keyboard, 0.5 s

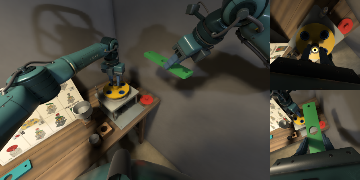R 134 192 355, -33 83 44, 82 1 58, 47. L -110 383 485, 0 100 0, 96 0 -27, 30. Base. Camera 578, 0 67 74, 100 0 0

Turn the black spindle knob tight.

R> x11 L> e58 x4
